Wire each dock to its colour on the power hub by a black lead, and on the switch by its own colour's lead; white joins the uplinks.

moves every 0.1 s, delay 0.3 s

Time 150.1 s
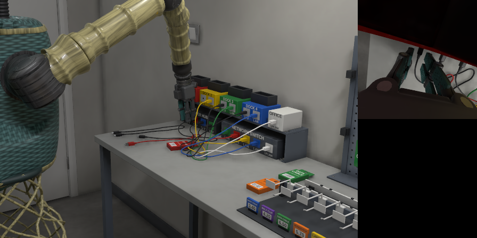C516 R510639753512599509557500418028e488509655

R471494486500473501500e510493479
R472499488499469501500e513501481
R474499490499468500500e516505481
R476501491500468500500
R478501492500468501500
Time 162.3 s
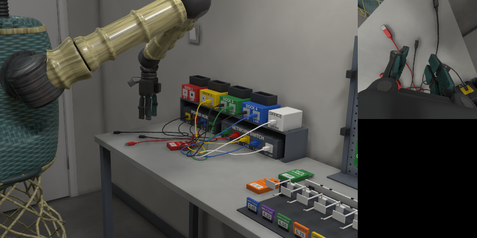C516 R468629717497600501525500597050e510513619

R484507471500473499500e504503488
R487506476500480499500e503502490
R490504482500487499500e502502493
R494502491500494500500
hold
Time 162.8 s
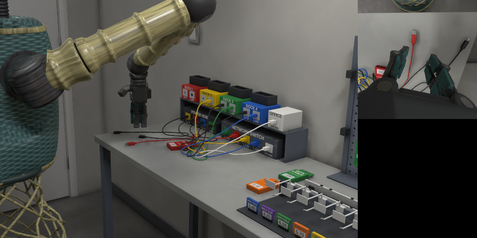C516 R459633701500600500466500594050e513515612

R500500501499500500500
hold
R500501500500500500476
R500508500
R500517501
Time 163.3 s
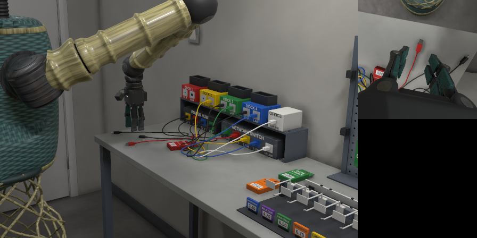C516 R457634696500600500455500589050e513516610

R500529502e504516514
R500536501e505521516
R501529500e504517511
R500516499e502509505
R499506499e500503503
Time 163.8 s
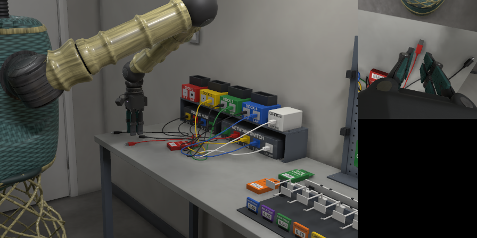C516 R457641697500600500455500589026e514519613

Re500501501
hold
R500499500500500500474
hold
hold
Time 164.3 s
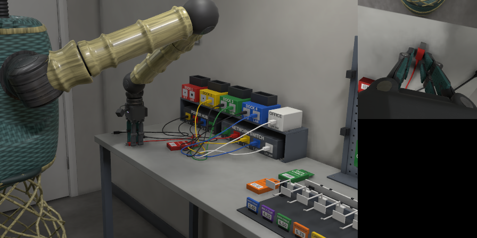C516 R457650697500600500455500589026e515524617

hold
hold
hold
R500488500500501500500
R500474500500505500500e496484490
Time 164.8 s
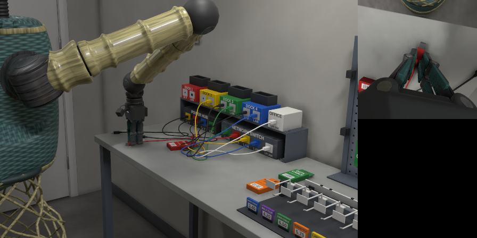C516 R457650697500600500455500589014e515524617

R500461501500516500500e494476485
R500455501499527500500e491472485
R503457505499532500500e490472487
R506464509500533500500e490476491
R510472515500533500500e490480498
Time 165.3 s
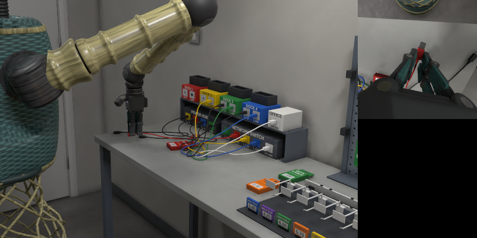C516 R457637697500600500470500596014e514518613

R513478519500533500500e490484503
R515484522500533500500e490487508
R516489523500533500500e491489511
R516493523500533500500e491491514
R516495523500533500500e491492515
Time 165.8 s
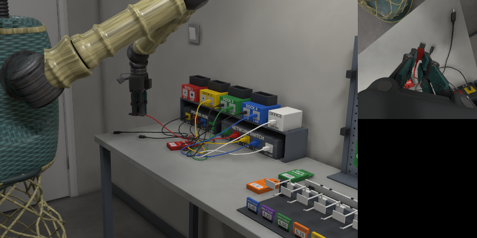C516 R462621704500600500532500595014e508506609

R516496523500533499500e490492515
R515496523500533499500e490492516
R515496523501533500500e489492516
R516495523501533500500e489491516
R516495523500533499500e489492517
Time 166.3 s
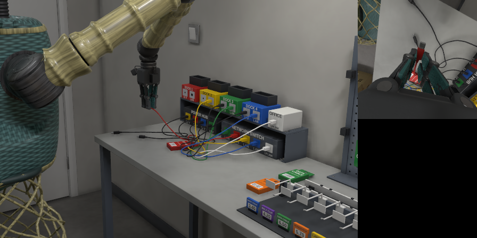C516 R470617716500600500581500558014e504501616

R516496523500533499500
R517497523500533500500
R517495524501533500500e487495519
R518495525501533499500e487496520
R518495527501533499500e487498522
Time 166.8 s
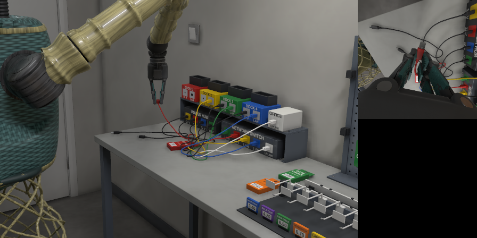C516 R479615729500600500600500499014e497497626

R520495529500533499500e487500524
R523497531500533499500
R530501533500531499500
R535505534501528499500
R531508527501517500500e500520521
